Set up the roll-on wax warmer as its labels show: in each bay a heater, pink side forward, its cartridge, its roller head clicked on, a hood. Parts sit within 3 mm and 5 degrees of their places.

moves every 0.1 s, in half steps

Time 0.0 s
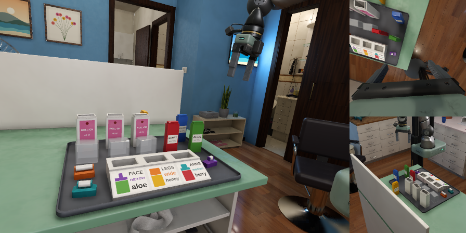C513 R554499413488599502568507573110e641420374

hold
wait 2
R500498500e501510496
Re501516494
Re501518494
Re501520494
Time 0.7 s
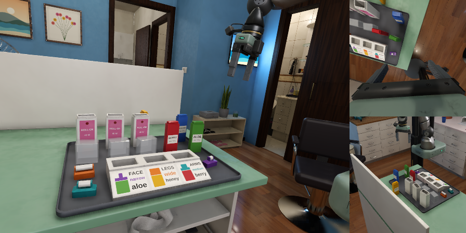C513 R554499413488599502568507573110e641423373

Re501526494
Re502530492
Re502532492
Re501534494
Re501536494
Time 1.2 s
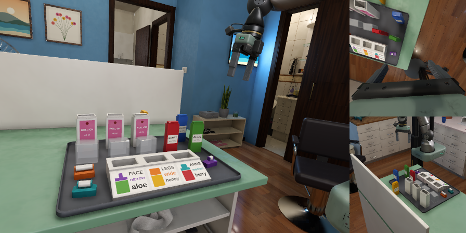C513 R554499413488599502568507573110e641431371

Re499538494
Re497538493
Re497538493
Re497538495
Re497538495
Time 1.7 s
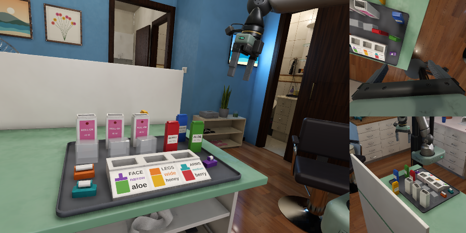C513 R554499413488599502568507573110e641441369

Re497538497
Re495538497
Re495538497
Re494538499
Re492538498
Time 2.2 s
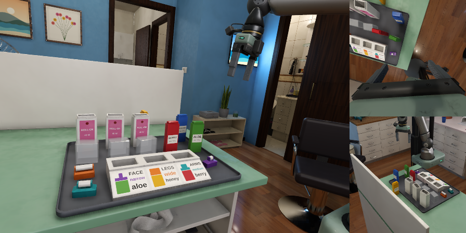C513 R554499413488599502568507573110e640452368

Re492538498
Re492538498
Re492530498
Re494522499
R500502500e496516501
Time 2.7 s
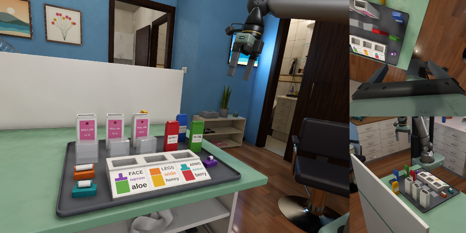C513 R554499413488599502568507573110e638461368

Re498512502
R500502500
hold
hold
B501500499
B503500494
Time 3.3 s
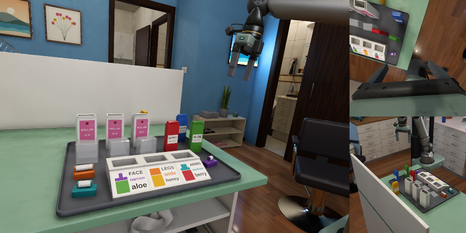C513 R554499413488599502568507573110e637462368

B506500487
B510500479
B514500471
B518500464
B522500458
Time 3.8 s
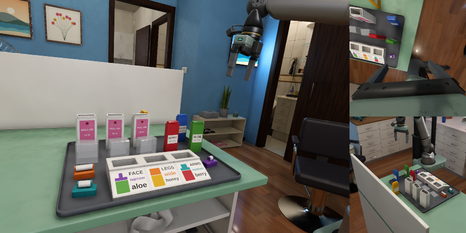C513 R555499417488599503575507566110e634462365

B526501451
B529503445
B533505440
B536506435
B540509431
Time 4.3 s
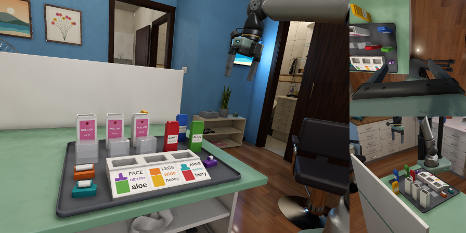C513 R558499425489599505587507549110e624462357

B542512427
B544515423
B545518421
B545522419
B545525418
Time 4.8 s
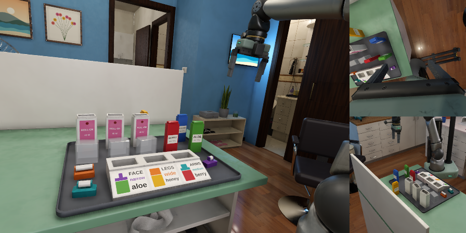C513 R564499427491599508597507521110e608462343

B544528417
B542531417
B540533418
B536535420
B532535422
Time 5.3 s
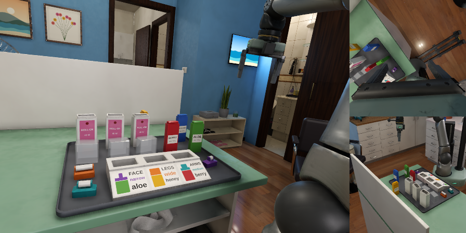C513 R573499418494599511599507490110e588462325

B529535425
B525535429
B521533432
B518531437
B514529442
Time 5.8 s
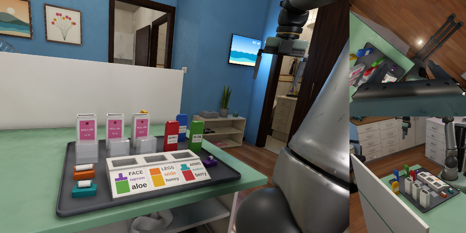C513 R582499404497599512593507464110e571462309

B511526448
B509523454
B507520461
B505516468
B503512475
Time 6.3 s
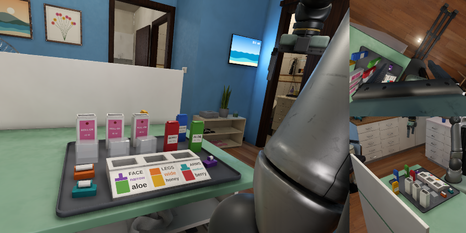C513 R587499391499599512586507449110e561462300

B502508482
B502505490
hold
hold
hold
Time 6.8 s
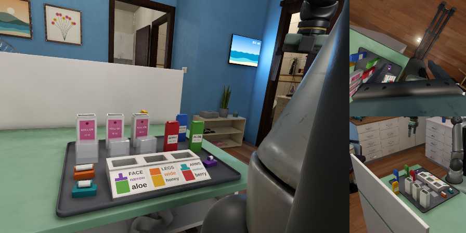C513 R588499388499599512584507446110e559462298

hold
hold
R478506505502496498480e504502493
R452512512503490497500e494498489
R429516517505484495500e476492489
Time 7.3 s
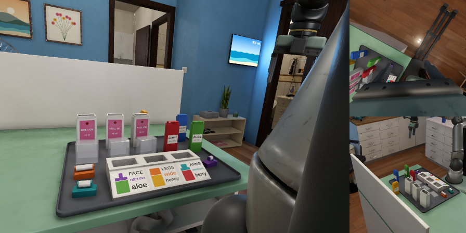C513 R581501390501599514587507450090e559462297

R409522523507480495500e476492487
R398524525509476496500e487496487
R395524528510474494500e488498491
R393524528511472494500e493498496
R395526528511470496500
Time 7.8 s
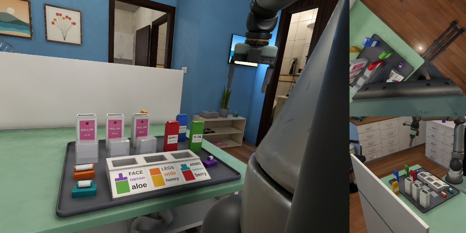C513 R553507397502597523596505473090e554461294

R398524526511470496500
R393524528513468497500
R393524528515468497500
R395524528513468499500
R393524528513468499500
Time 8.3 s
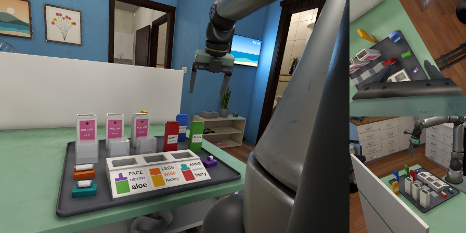C513 R524514405496594534600503503090e552460297

R393524528515470499500
R394526526514470501500
R396526526512470501500
R407522522512474503500
R418520521510480502500
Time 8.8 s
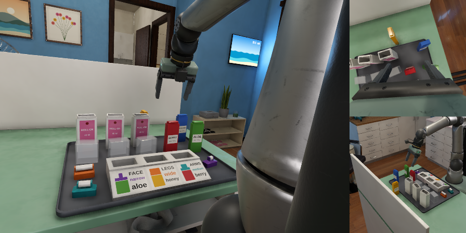C513 R496521411486590542595501530090e542458304

R426518518508482502500e474498527
R435518516508484502500e489502530
R444516514505486503500e494502527
R446516513505488503500e490502528
R446518513506488501500e488502528
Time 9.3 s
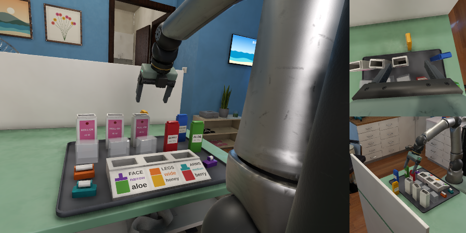C513 R479526416478587545590500543090e536458311

R448520511504490501500e495504534
R453520510504490501500e507508541
R470516508e513508534
R487512503e510504519
hold
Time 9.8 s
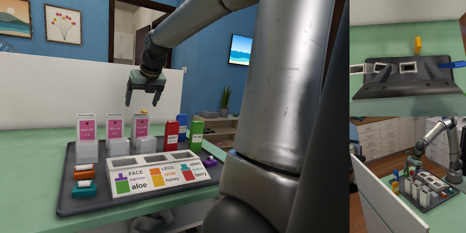C513 R471530418476586546588500547090e537459320

R498500500
hold
hold
R500520498500498500484e512504511
R498538498e520508523
R498550500e524510532
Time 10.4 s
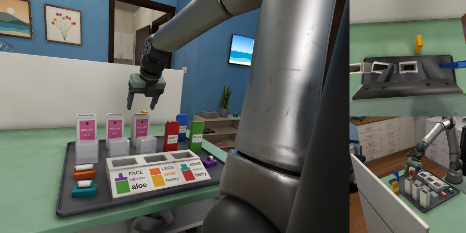C513 R471534417475586546588500548074e540460322

R498554498e525512536
R500550500e521512533
R500540500
R500522500
R500506500
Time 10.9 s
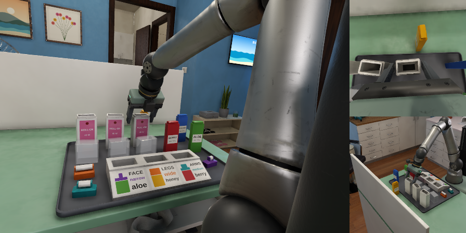C513 R471545417475585546588500548074e543463329

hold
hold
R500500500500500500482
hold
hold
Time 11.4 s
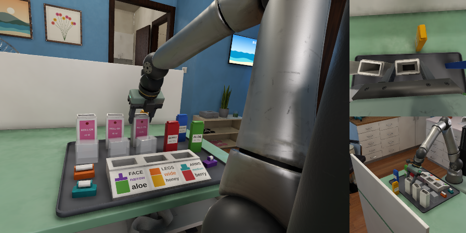C513 R471545417475585546588500548059e543463329

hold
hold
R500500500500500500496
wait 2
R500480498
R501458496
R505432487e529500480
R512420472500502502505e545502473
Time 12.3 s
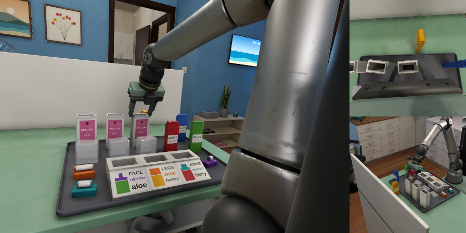C513 R471537416475585546588500548060e546462326

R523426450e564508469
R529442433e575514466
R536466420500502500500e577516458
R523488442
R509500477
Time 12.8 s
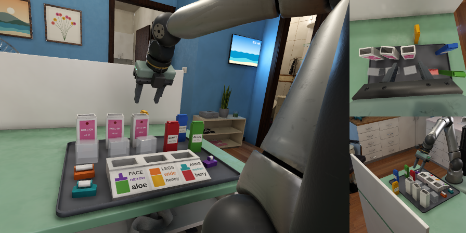C513 R479524400475585547589500546055e563465316

hold
hold
R492506517500500500519
R484514537
R471524557500498500500
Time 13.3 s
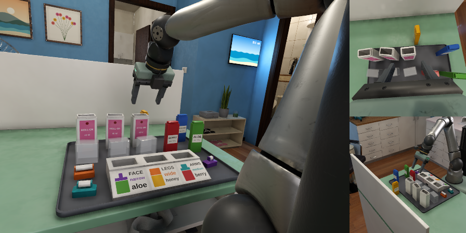C513 R477525403475585546589500547074e560464318

R466528568500496500500
R472532559500496498500
R481530539
R491522521500500500500
R496514509
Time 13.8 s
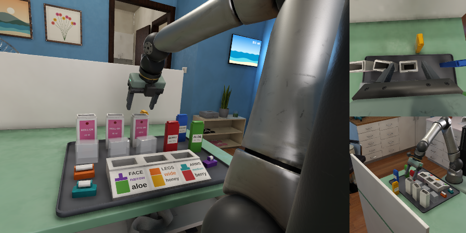C513 R471533416475586545587500549074e548463328

R500508502
hold
hold
hold
R500524500
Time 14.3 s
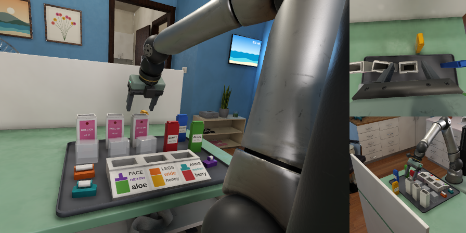C513 R471534416475585545588500548074e548463328

R500546500
R500554500
R500548498
R500530498
hold
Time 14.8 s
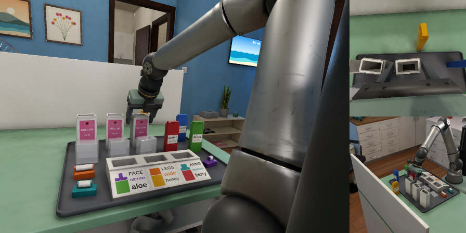C513 R470546416475586545587500548074e546464331

hold
hold
R500500500500500500479
hold
hold
R500500500
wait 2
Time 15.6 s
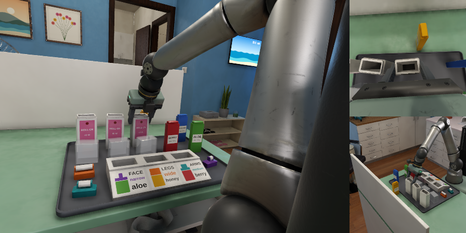C513 R471546416475585545587500548060e546464331

R500480500
R502456498
R507430489
R511416478
R518420457
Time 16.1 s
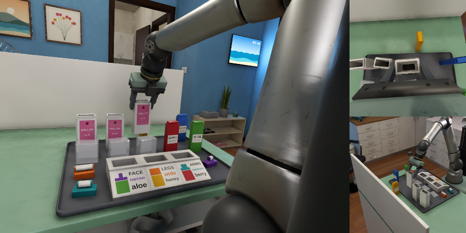C513 R472530413475586545587500548060e550463325

R526438438500502500500
R536466420500504500500
R540492411
R541512407500504502500
R539524408
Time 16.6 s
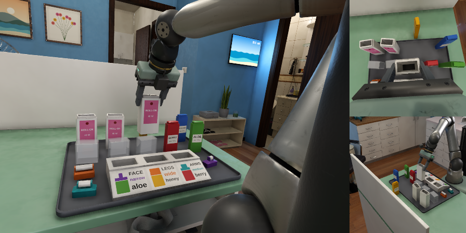C513 R482525390476585547589500546060e568466311

R538530410498504500500
R538530414498504500500e566534463
R532528431
R523524452
R510520472
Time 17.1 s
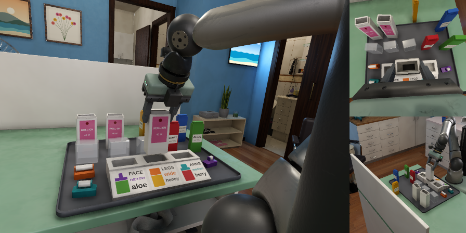C513 R490532372477585547590500544060e583474302

R505512487
R501506496
R500502498
hold
hold
R500514500
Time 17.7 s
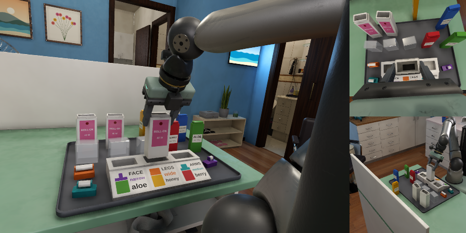C513 R491533371477586546590501544060e584475301

R500530500
R500538500
R500538500500502500500
R500524500
hold
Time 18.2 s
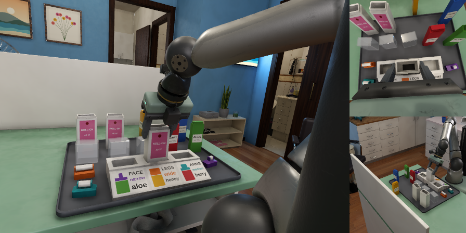C513 R491542371477586546590501543060e581473301

hold
hold
R500500500500500500514
hold
hold
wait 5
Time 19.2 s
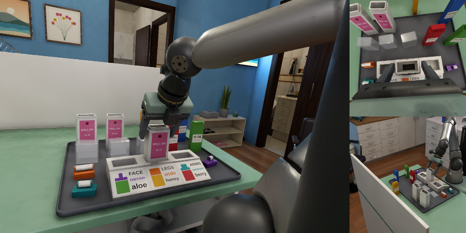C513 R491542371477586546590501543074e582473301

R500478500
R500456500
R500440500
R493434503
R473452512500498500500
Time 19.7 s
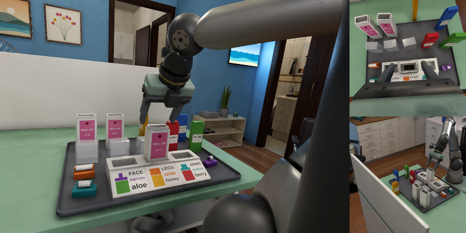C513 R490530371477586546590501543074e583474301

R448476523
R425494534500498500500
R411502540502496500500
R405506542502496500500
R405508542502496500500
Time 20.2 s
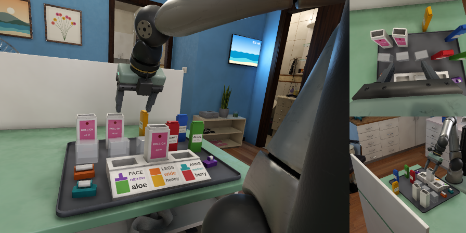C513 R470528380476585546589500546074e561463308

R403508542502494500500
R403506542502494500500
R405506542
R406506543502496502500
R411504540502494502500
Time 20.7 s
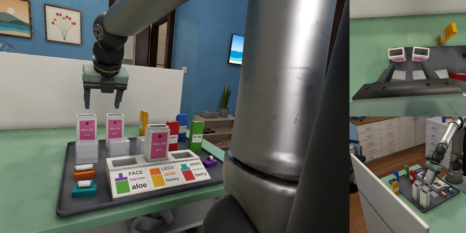C513 R444529392474585546587500549074e525457307

R420506538
R443514528
R468520515
R489516506
R496512501500498500500
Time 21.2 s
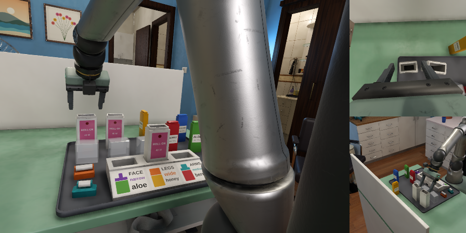C513 R430533398473585546586500551074e503460305

R500508500
hold
hold
hold
R502524500
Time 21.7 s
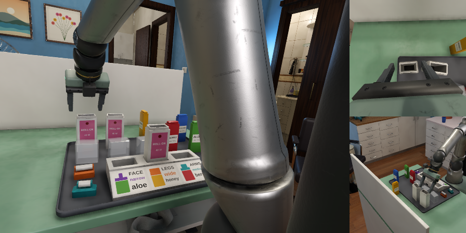C513 R430534398473585545586500551074e503460305

R502546500e494502509
R500554500e493504513
R502548500e491504512
R500530500e494502507
R500508500
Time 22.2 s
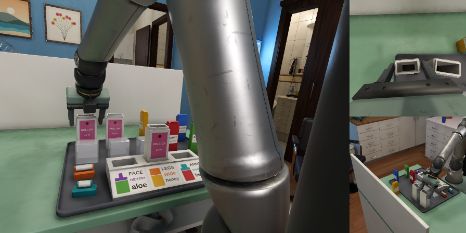C513 R431546398473585545586500551074e501461307

hold
hold
R500500500502500500480
hold
R500500500500500500500
hold
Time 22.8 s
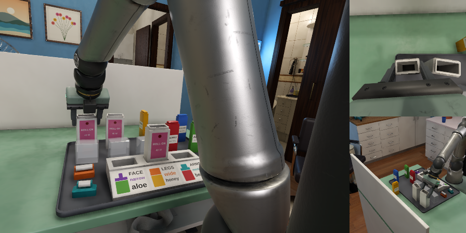C513 R431546398473585546586500551059e501461307

hold
hold
R500480500
R501456496
R503432488
R505416477
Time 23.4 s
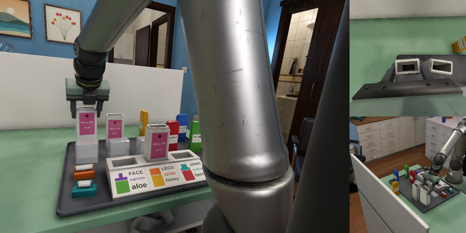C513 R431537397473585546586500552060e505460307

R513416458500502500500
R522428439
R533454425500504500500
R547478418500506500500
R559502421
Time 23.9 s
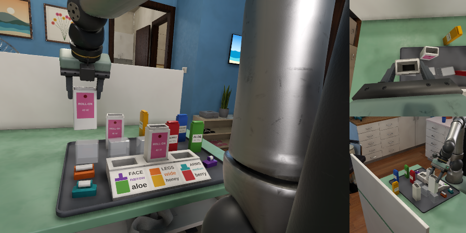C513 R438521380474585547587500549060e531457307

R567518429500504500500
R577528439498506500500
R583530451498506500500e599522508
R586532462
R584532472500504500500
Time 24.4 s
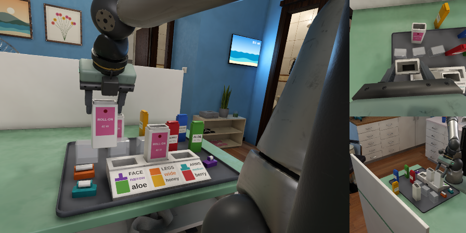C513 R459528365475584548589500545060e558462309

R571528483
R551522491
R528514494
R513510497
hold
